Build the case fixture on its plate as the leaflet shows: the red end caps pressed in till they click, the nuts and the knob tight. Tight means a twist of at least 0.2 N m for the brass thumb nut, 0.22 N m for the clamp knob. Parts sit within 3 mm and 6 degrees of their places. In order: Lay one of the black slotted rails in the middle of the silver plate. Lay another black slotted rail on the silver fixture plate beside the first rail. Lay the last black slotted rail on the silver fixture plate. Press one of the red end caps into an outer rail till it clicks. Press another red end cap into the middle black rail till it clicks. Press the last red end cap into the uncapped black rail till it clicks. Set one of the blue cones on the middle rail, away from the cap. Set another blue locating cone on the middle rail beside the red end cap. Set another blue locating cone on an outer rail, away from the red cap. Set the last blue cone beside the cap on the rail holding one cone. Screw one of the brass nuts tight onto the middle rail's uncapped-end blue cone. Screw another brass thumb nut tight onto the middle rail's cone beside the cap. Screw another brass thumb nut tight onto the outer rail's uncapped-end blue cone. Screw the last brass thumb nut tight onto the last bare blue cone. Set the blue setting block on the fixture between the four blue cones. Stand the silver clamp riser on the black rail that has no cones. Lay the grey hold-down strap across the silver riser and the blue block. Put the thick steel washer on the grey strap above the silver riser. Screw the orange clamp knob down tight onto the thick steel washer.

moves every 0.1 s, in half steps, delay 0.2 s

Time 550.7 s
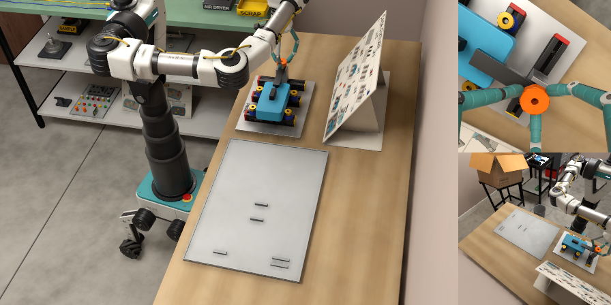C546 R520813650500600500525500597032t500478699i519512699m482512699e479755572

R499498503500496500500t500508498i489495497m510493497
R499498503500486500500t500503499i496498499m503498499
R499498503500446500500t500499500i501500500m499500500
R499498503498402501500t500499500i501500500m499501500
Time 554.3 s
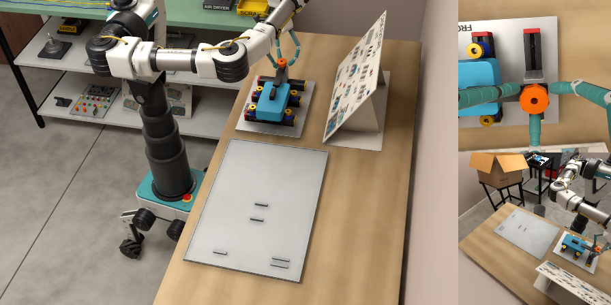C546 R520813650500600500576500565043t500472699i524514699m476514699e479747571

R499498503500516500500t500504500i496498500m504498500
R499498503500550500500t500501500i499499500m501499500
R499498503500590500500t500507498i492495497m508495497
R499498503500618500500t500513496i484491495m516490495
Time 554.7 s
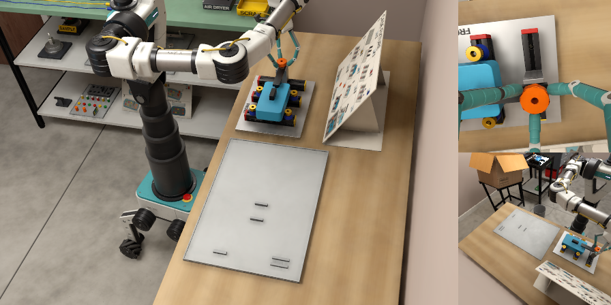C546 R520813650500600500580500559035t500476699i521512700m479512700e479748571

R499498503500630500500t500517494i479489492m520487492
R499498503500632500500t500516495i479490493
R499498503500632500500
R499498503500632500500m518487493
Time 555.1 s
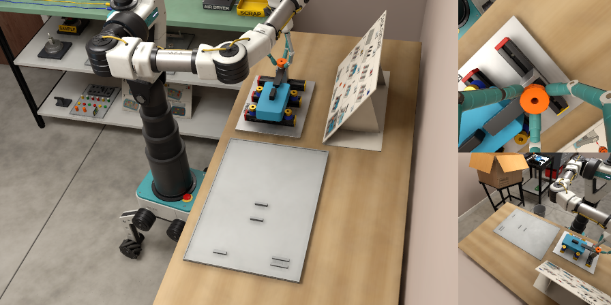C546 R520813650500600500600500494031t500478698i520510699m482512699e479748571

R499498503500632500500
R499498503500632500500
R499498503500632500500e500510500
R499498503500632500500
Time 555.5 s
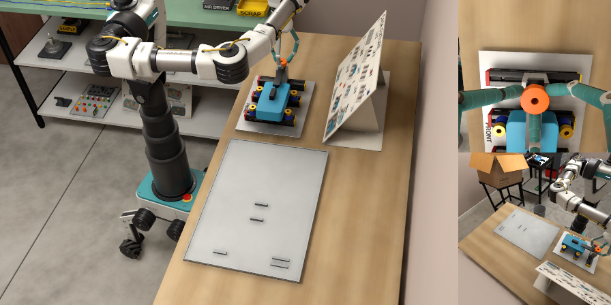C546 R520813650500600500565500424031t500478698i520511699m481511699e479748571

R499498503500632500500
R499498503497632499500
R499498503497632499500
R499498503500632500500
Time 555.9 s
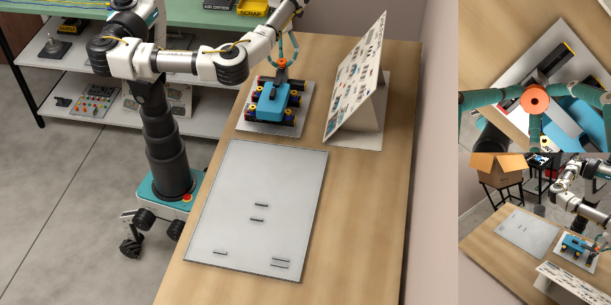C546 R520813650500600500490500400031t500478698i519511699m481511699e479750571

R498498501500632500500
R498498501500632500500
R498498501500632500500e501512502
R499498503500632500500
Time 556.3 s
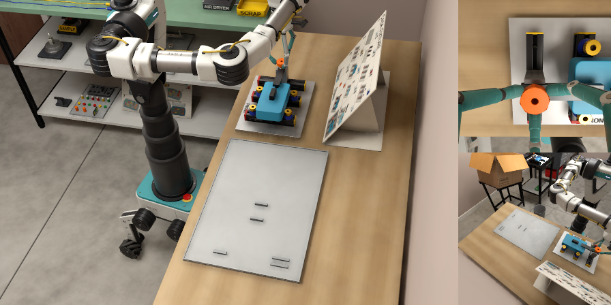C546 R520813650500600500422500438031t500478698i519511699m481511699e480750571

R499498503500632500500
R499498503500632500500
R499498503500632500500
R498498501500632500500i480491493m518486493
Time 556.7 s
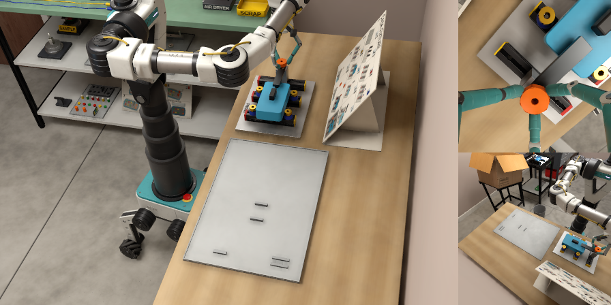C546 R520813650500600500401500513031t500478698i519511699m481511699e480752571

R499498503500632500500
R499498503498632501500
R499498503498632501500
R499498503500632500500e501512504
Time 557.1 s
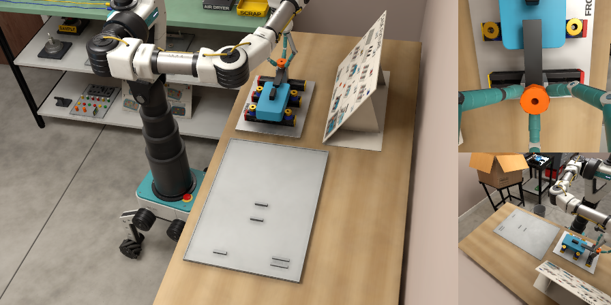C546 R520813650500600500441500581031t500478698i519511699m481511699e479752571

R499498503500626500500
R499498503500588500500
R499498503500546500500
hold
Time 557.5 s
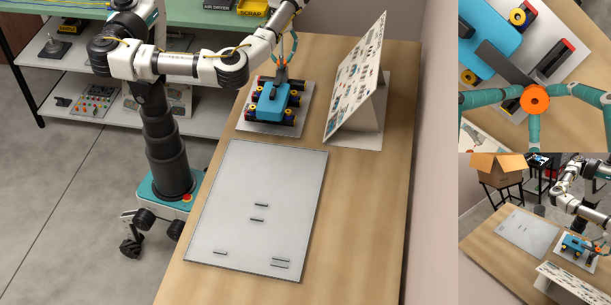C546 R520813650500600500515500599031t500478698i519511699m481511699e480754572

hold
hold
R499498503500496500500t500511497i485493495m514490495
R499498503500486500500t500504499i495497499m505497499
R499498503500446500500t500499500i501500500m499500500
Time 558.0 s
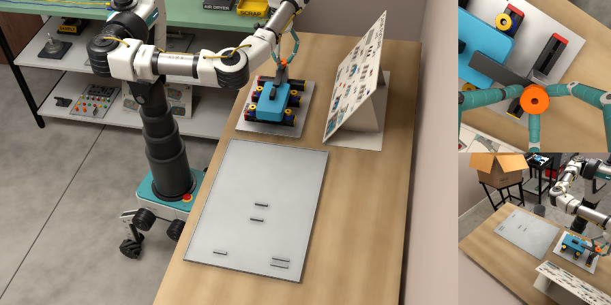C546 R520813650500600500526500596031t500478698i519511699m481511699e480754572

R499498503497404499500t500499500i501500500m499501500
R499498503497372499500t500498500i502501500m499501500
R499500503500360500500t500498500i502501500m499502500
R499498503500358500500t500498500i502500500m499502500
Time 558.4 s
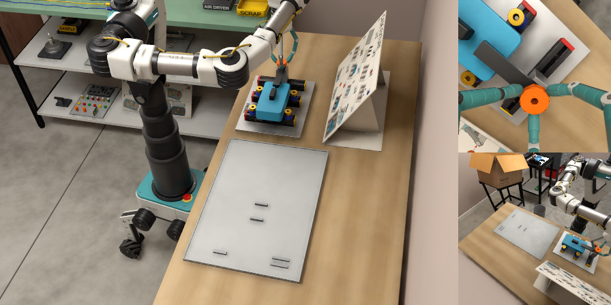C546 R520813650500600500499500600035t500476699i520513699m479511699e480754572

R498498501500358500500m498502500
R499498503500358500500t500499500i502500500
R499498503500356500500t500499500
R499500503500356500500i501501500
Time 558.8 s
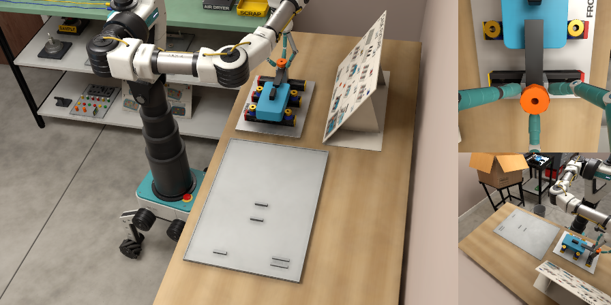C546 R520813650500600500424500565040t500474699i522513699m477513699e480752571

R499498503500356500500t500499500
R499498503500358500500m499500500
R499498503500358500500t500499501i501500500
R498500501499358498500e500504500
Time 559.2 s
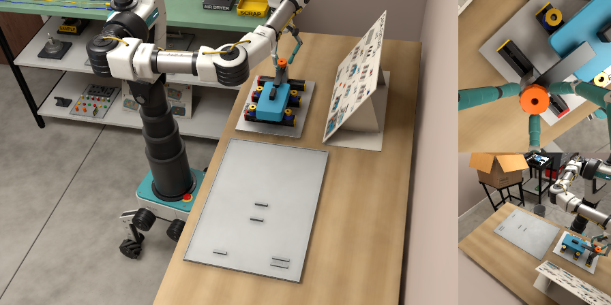C546 R520813650500600500401500483042t500473699i524514699m476514699e480750571

R498498501499358498500
R498498501500358500500
R499498503500356500500
R499500503500356500500
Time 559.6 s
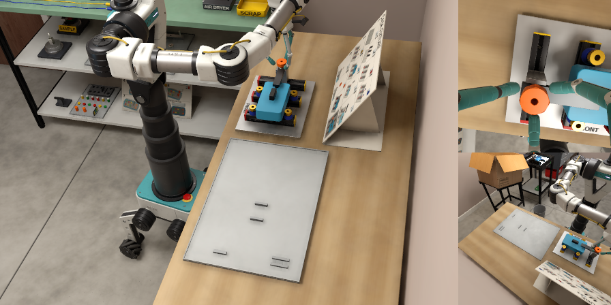C546 R520813650500600500449500414044t500472700i525514699m475514699e479750571

R499498503500356500500
R499498503500358500500
R499498503500358500500
R499498503500358500500
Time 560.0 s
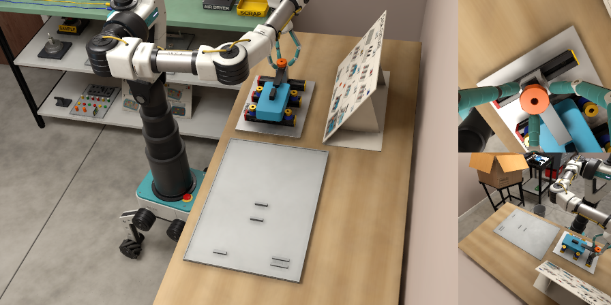C546 R520813650500600500533500406044t500472700i525514699m475514699e479749571

R499498503500358500500
R499498503500358500500
R499498503500356500500
R499498503500356500500
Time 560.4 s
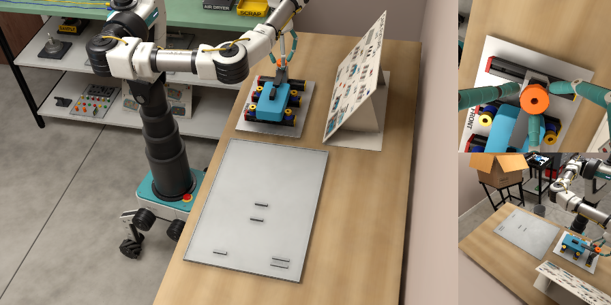C546 R520813650500600500593500464044t500472700i525514699m475514699e479748571

R498498501498364501500
R498500501498406501500
R499500503500452500500
hold
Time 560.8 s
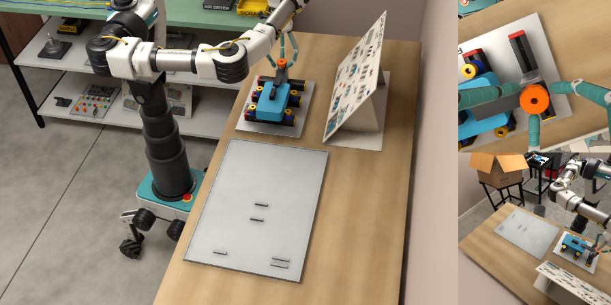C546 R520813650500600500588500548044t500472700i525514699m475514699e479747571

hold
hold
R499498503500504500500t500504500i498499500m502499500
R499498503498506501500t500506500i493496500m504498500
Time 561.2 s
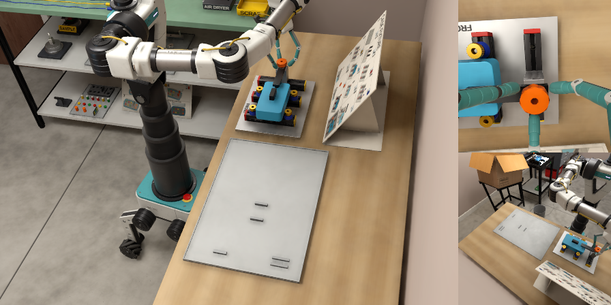C546 R520813650500600500576500565044t500472700i525514699m475514699e479747571

R498498501498508501500t500506500i492495500m504498500
R499498503499516498500t500501500i496498500m504498500
R499498503499550498500t500502500i499500500m501500500
R499498503500590500500t500508497i491495497m508495497e500510500
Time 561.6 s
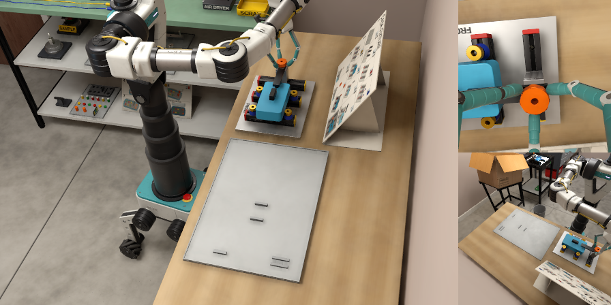C546 R520813650500600500578500563036t500476700i521512700m478512700e479747571

R499500503500618500500t500515495i483491494m515491495
R499500503500630500500t500513496
R499498503500632500500i484492495
R499498503500634500500
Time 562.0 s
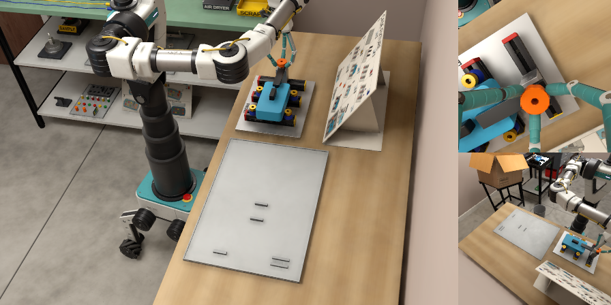C546 R520813650500600500599500514032t500478699i520511699m481512699e480748571

R499498503500632500500t500511497i484493495
R499498503500632500500
R499498503500632500500
R499498503499634498500e501508502
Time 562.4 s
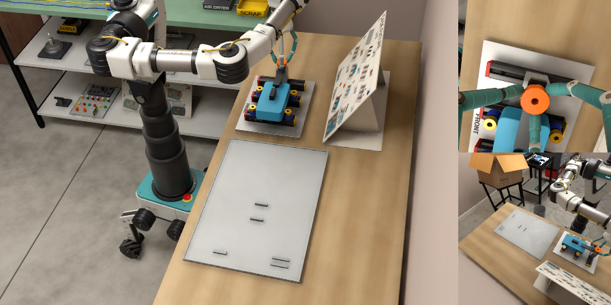C546 R520813650500600500579500438032t500478699i520511699m481512699e480749571

R498498501499634498500
R498498501500632500500
R498498501500632500500
R498498501500632500500
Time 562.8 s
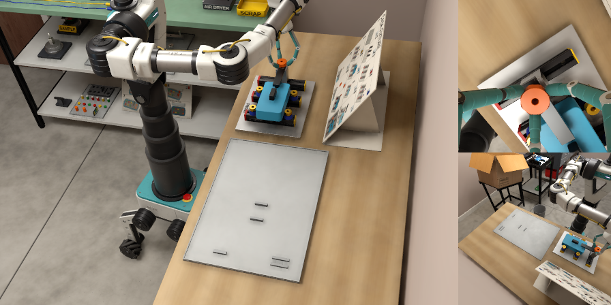C546 R520813650500600500509500400032t500478699i520511699m481512699e480749571

R498498501500632500500
R498498501500628500500
R498496501500610500500
R498496501500586500500
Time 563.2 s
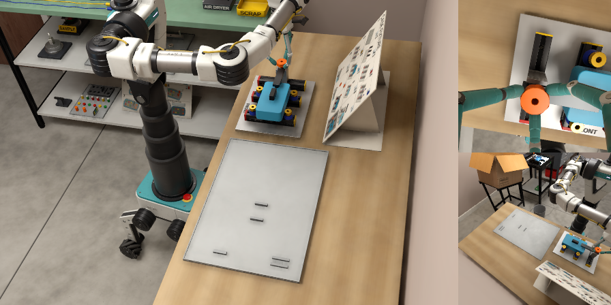C546 R520813650500600500435500424032t500478699i520511699m481512699e480750571

R499498503500568500500
R499498503500562500500
R497496503498560501500e499508503
R496496501498560501500
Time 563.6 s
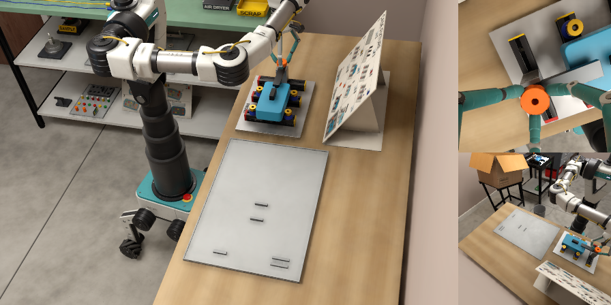C546 R520813650500600500405500468032t500478699i520511699m481512699e479750571

R496498501500560500500
R498498501499560498500t500512497i482493494m514491495
R498496501499560498500t500514496i480492493m516490494
R499496503500560500500t500515495i478491492m519489493
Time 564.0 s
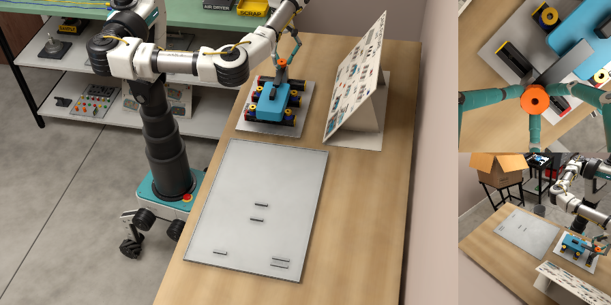C546 R520813650500600500400500504032t500478699i520511699m481512699e479751571

R497496503500560500500t500511497i484493495m514492496
R497496503500562500500
R497496503500560500500
R497496503500560500500
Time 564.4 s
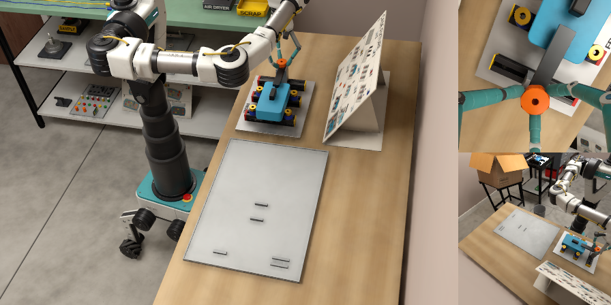C546 R520813650500600500408500540032t500479699i519511699m481512699e479752571

R499496503500560500500
R499496503500560500500t500513497i481492494m515490495
R497498503500560500500t500511497i483493494m513491495
R497498503500560500500i482493494m514491495
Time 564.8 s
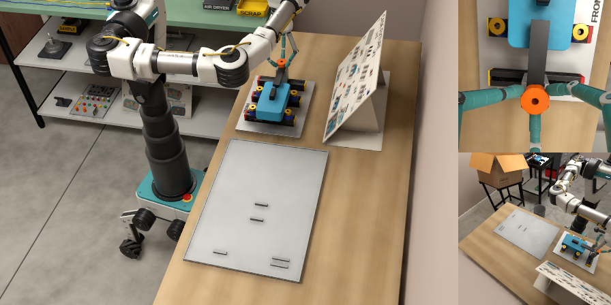C546 R520813650500600500429500570032t500478699i520511699m481512699e479752571

R499496503500562500500t500513496i480492493m516490494
R499496503500560500500t500515495i478491492m518488493
R499496503500548500500t500516495i476491492m519487493
R497496503500534500500
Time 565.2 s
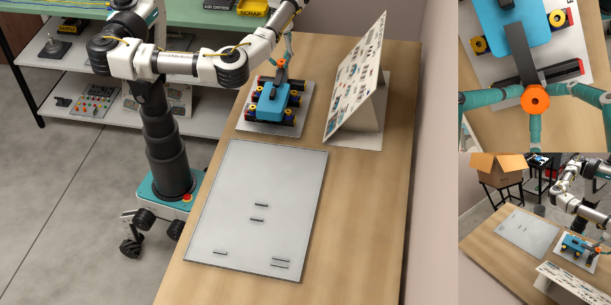C546 R520813650500600500459500591031t500478699i520511699m481512699e479752571

R499498503500492500500m518487493
hold
hold
hold
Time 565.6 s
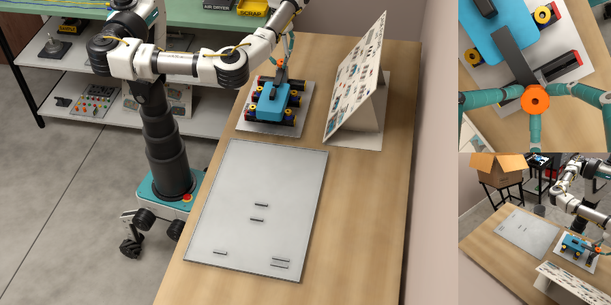C546 R520813650500600500471500596031t500479699i519511699m481511699e479753571

hold
R499498503500504500500t500519494i473486489m524487490
R499498503500508500500t500524492i467482485m531483487
R499498503500514500500t500520493i471485488m527485489
R499498503500520500500
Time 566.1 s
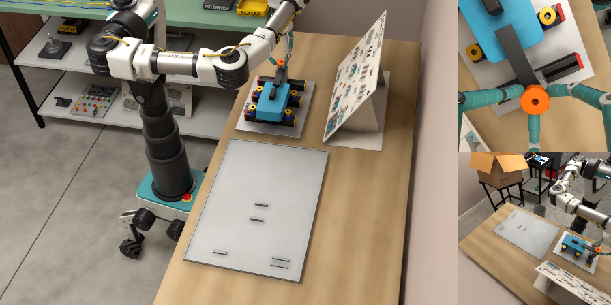C546 R520813650500600500468500595031t500479699i519512699m480511699e479753571

R499498503500524500500t500522493i468484487m528483488
R499498504498526501500t500525492i464483484m531480486
R499498504498526501500t500528490i460481481m534477483
R498498505500526500500t500529489i458481480m536476482
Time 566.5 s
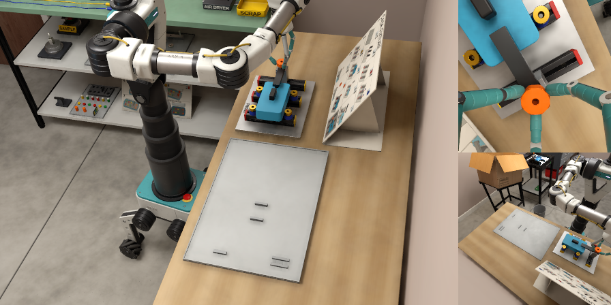C546 R520813650500600501478499597031t500479699i520510699m482513699e479753571

R497498503500526500500
R499498503500524500500
R499498503500520500500
R497496503499516498500
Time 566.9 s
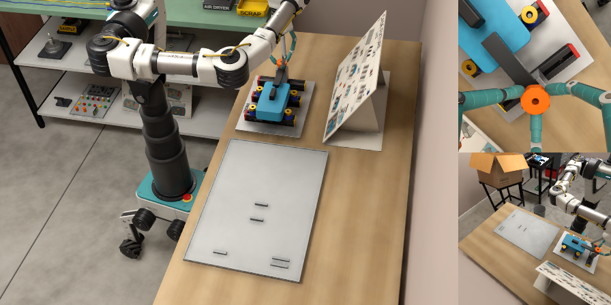C546 R520813650500600500493500600030t500479698i520510699m482513698e479753571

R497496503499512498500i458483480m534475482
R499498504500510500500
R499498504500510500500
R499498503500510500500i457483479m534474482
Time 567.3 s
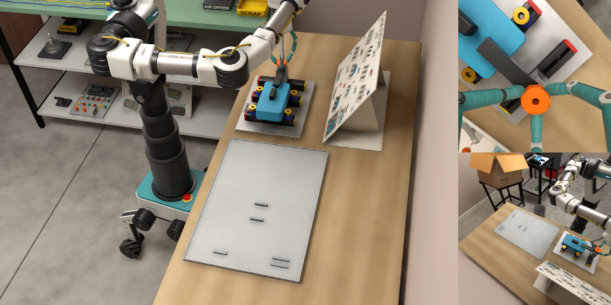C546 R520813650500600500503500600030t500480698i520510699m482513698e479753571

R499496503500510500500
R499496503498508501500
R499498504498510501500
R499498504500510500500
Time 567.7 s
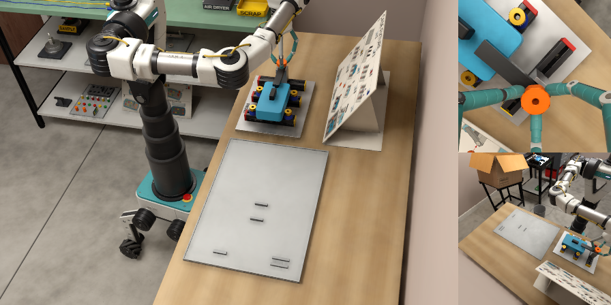C546 R520813650500600501508499600030t500480698i520510699m482513698e479753571

R499498503500510500500
R499496503500510500500i457484480
R499496503500510500500
R499496504500510500500
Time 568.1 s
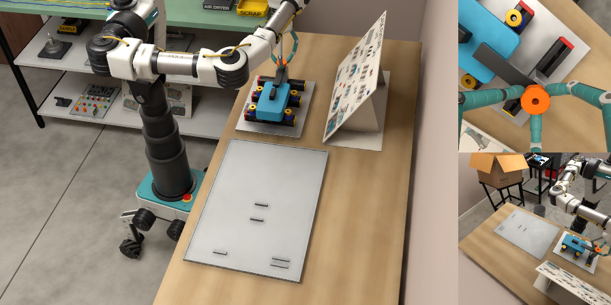C546 R520813650500600500513500599030t500479698i520510699m482512698e479753571

R499498503500510500500
R499498504499510498500i456485480m534473483
R499498504499510498500
R499496503500510500500
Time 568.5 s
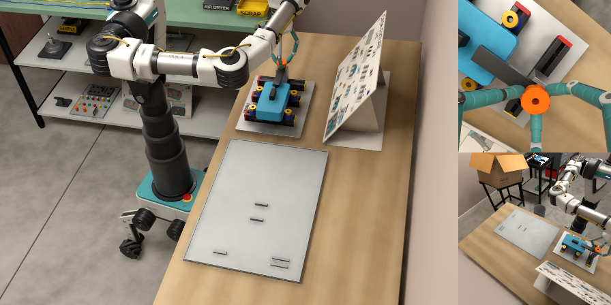C546 R520813650500600500518500598030t500479698i520510699m482513698e479753571

R499498503500510500500
R499498503500510500500
R499498504500510500500
R499498504498510501500
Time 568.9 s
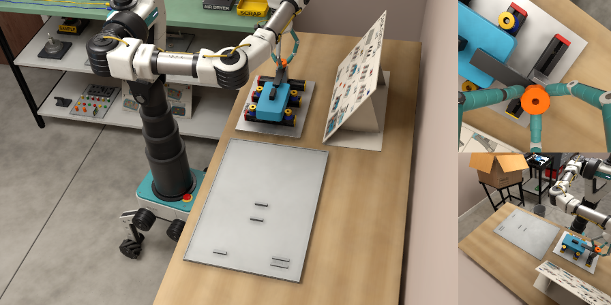C546 R520813650500600501523500597030t500480698i519511699m482512699e479753571

R499496504498510501500t501528490m533472482
R499496504500510500500
R499498503500510500500
R499498503500510500500t501529490i455485479
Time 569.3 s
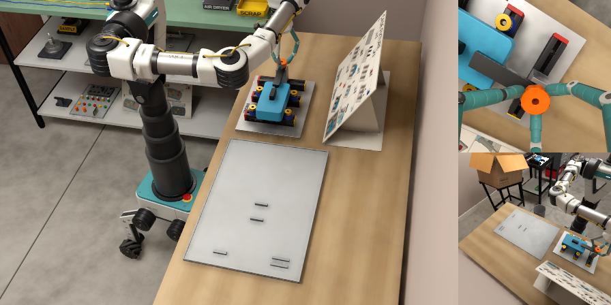C546 R520813650500600500528500596030t500479698i519511699m482512699e479753572

R499498503500512500500
R499498503500512500500
R499498503500510500500
R499496504500510500500
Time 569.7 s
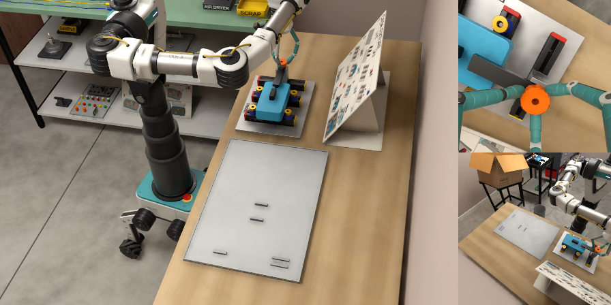C546 R520813650500600500533500594030t500479699i519511699m482512699e479753572

hold
R499498503500498500500t501528490i455486479
hold
hold
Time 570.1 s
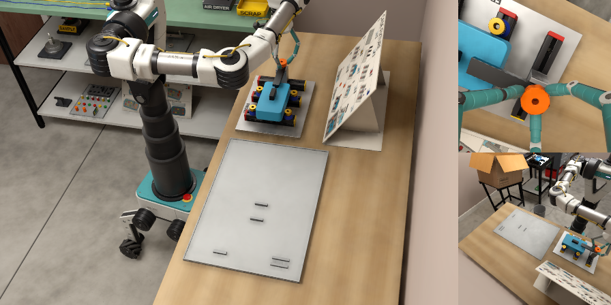C546 R520813650500600500537500593030t500479699i519511699m482512699e479754571

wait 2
Rt501520494i469487487m525480489
Rt500506499i490497498m507494498
Rt500499500i500501500m499500500
Rt500499500i501501500m499501500
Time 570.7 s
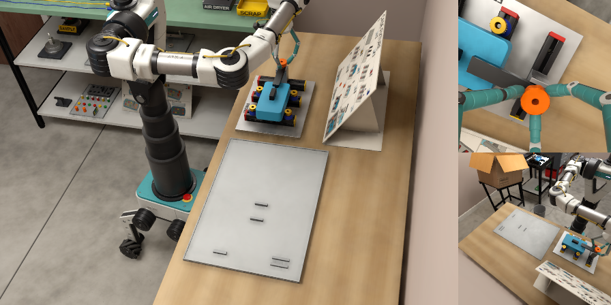C546 R520813650500600501535500594030t500479699i519511699m481512699e479754571

Rt500498500i501501500m498500500
Rt500498500i501502500m498500500
Rt500494500i505504500m494502500
Rt500490500i508505500m492504500
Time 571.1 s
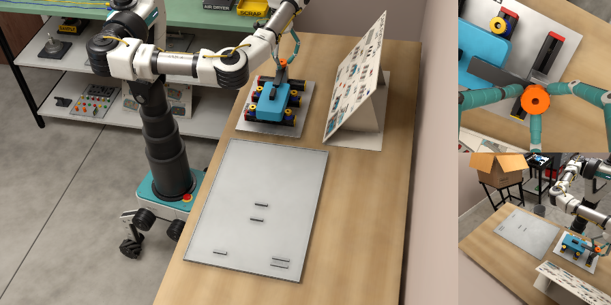C546 R520813650500600501535500594036t500476699i522512699m479513699e479754571

hold
hold
hold
Rm499500500
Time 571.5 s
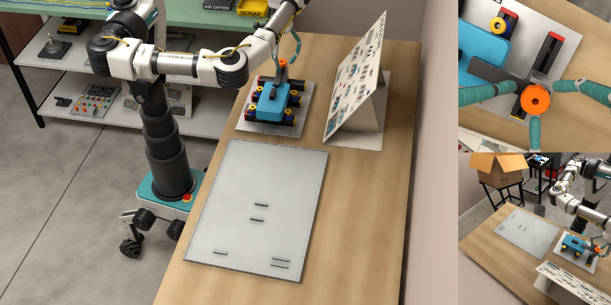C546 R520813650500600501535500594054t500467699i529517699m471517699e479754571

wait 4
R499494503
R499482503
R497462503
R491436505e501460502
R482420510e501432504
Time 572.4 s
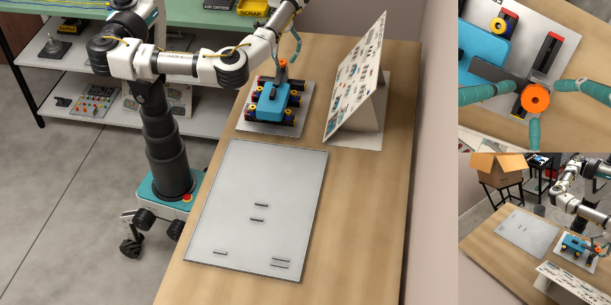C546 R520812650500600501535500594055t500466699i530517699m470517699e479753571

R470426517e498422501
R459446523e493412498
R455462524e482376496
R450466526e468340505
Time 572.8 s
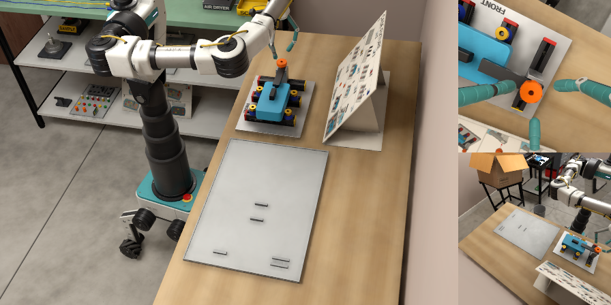C546 R517800651500600500535500594055t500466699i530517699m470517699e479743572

R438468530e450314522
R429468533e442328535
R436474529e448370533
R452482521e464420523
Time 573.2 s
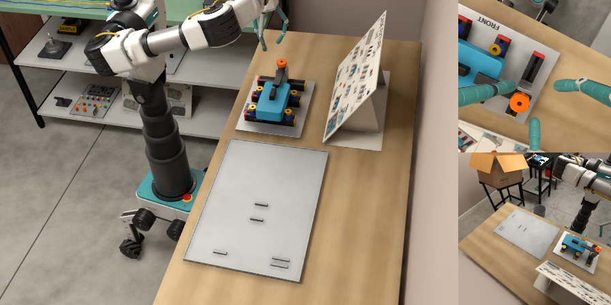C546 R507794656500600500535500594055t500466699i530517699m470517699e475717573

R477492512e480462509
R489496506e493488505
hold
hold
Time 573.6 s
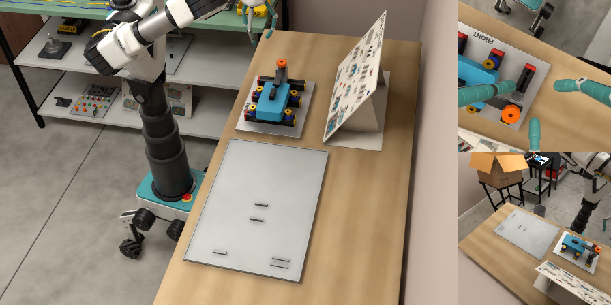C546 R500791659500600500536500593055t500466699i530517699m470517699e467699578

hold
hold
hold
hold
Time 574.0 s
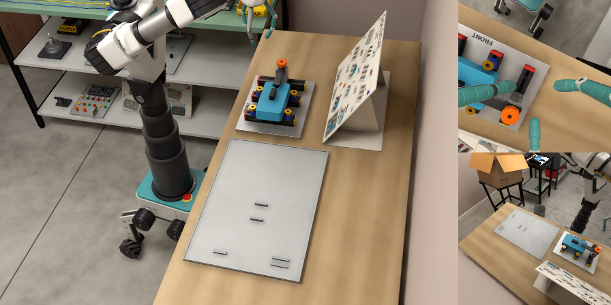C546 R499791659500600500535500593055t500466699i530517699m470517699e467698578

hold
hold
hold
hold
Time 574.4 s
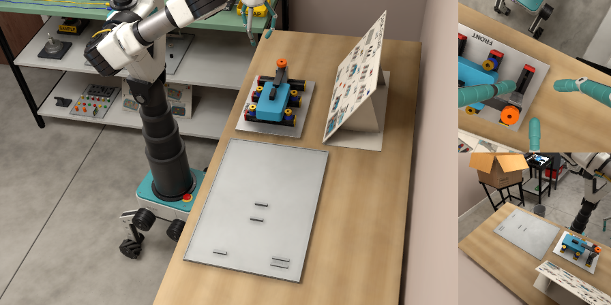C546 R499791659500600500535500594055t500466699i530517699m470517699e467698578

done
